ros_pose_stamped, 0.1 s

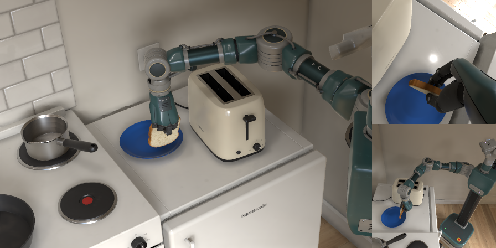R 636 -324 965, 32 -46 -83, -47 68 -56, 7, tips 15 35 124, 24 57 125, 7 57 125, -10 41 62, -21 39 57. Camera 163 1082 2050, 23 -77 -59, -97 -24 -6
pose: {position: {x: 0.6361, y: -0.3243, z: 0.9651}, orientation: {x: -0.282, y: 0.913, z: -0.281, w: 0.088}}
gripper: {position: 0.0074}
thumb: {thumb_x: 0.0152, thumb_y: 0.0346, thumb_z: 0.1237}
index: {index_x: 0.0238, index_y: 0.0567, index_z: 0.1248}
middle: {middle_x: 0.0066, middle_y: 0.0574, middle_z: 0.1245}
ring: {ring_x: -0.0098, ring_y: 0.0409, ring_z: 0.0624}
little: {little_x: -0.0214, little_y: 0.0393, little_z: 0.0569}

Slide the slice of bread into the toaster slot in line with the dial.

pose: {position: {x: 0.6400, y: -0.3310, z: 0.9914}, orientation: {x: -0.286, y: 0.925, z: -0.241, w: 0.074}}
gripper: {position: 0.0067}
thumb: {thumb_x: 0.0152, thumb_y: 0.0355, thumb_z: 0.1235}
index: {index_x: 0.0238, index_y: 0.0564, index_z: 0.1247}
middle: {middle_x: 0.0065, middle_y: 0.0568, middle_z: 0.1243}
ring: {ring_x: -0.0099, ring_y: 0.0411, ring_z: 0.0622}
little: {little_x: -0.0209, little_y: 0.0392, little_z: 0.0577}
